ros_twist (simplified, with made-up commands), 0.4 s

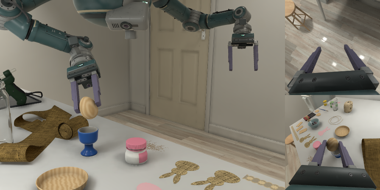R 303 -332 125, 73 -43 -53, -64 -70 -32, 41. L 360 344 156, 30 -41 -86, -84 -55 -4, 80. Camera 888 -720 311, -69 68 -23, 70 71 0

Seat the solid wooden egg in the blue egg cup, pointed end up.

right_twist: {linear: {x: 0.003, y: -0.003, z: -0.022}, angular: {x: -0.63, y: 0.19, z: 0.51}}
right_gripper: {position: 0.032}
left_twist: {linear: {x: 0.000, y: 0.000, z: 0.000}, angular: {x: 0.00, y: 0.00, z: 0.00}}
left_gripper: {position: 0.080}
